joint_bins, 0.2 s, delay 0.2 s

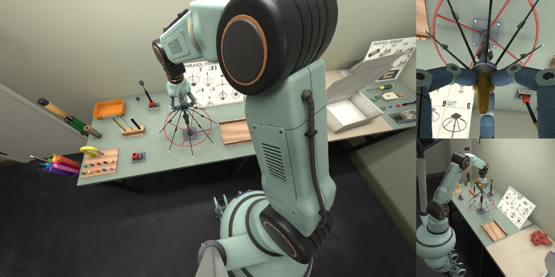R joints -26 28 88 -5 58 -39, 480 236 273, 1 -1 -100, 38 92 0, 21, tips 0 -20 132, 15 7 131, -14 11 132. Torso joints 283. Base. Camera 35 199 774, 45 -8 -89, -18 -98 0

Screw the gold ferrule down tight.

128 128 128 128 128 128 47 128 128 128 128 128 128 128 128 128 128 128 128 128
